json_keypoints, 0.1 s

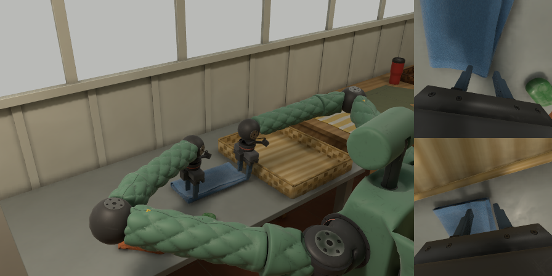R 686 -34 45, 10 -1 -99, -99 7 -10, 46. L 704 223 46, 10 -1 -100, -99 7 -10, 46. Base. Camera -366 925 932, 72 -53 -46, -60 -80 -2
{"right": {"points": [673.0, -32.9, 164.7, 718.3, -35.9, 48.8, 653.0, -31.3, 41.9]}, "left": {"points": [692.3, 224.2, 165.3, 671.1, 225.6, 42.6, 737.0, 221.2, 49.1]}, "base": [0.0, 0.0, 0.000]}

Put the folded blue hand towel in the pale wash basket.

{"right": {"points": [671.9, -32.2, 143.5, 717.4, -35.0, 27.7, 652.0, -30.4, 20.7]}, "left": {"points": [691.0, 225.3, 143.8, 670.3, 225.9, 21.0, 736.1, 221.1, 27.8]}}
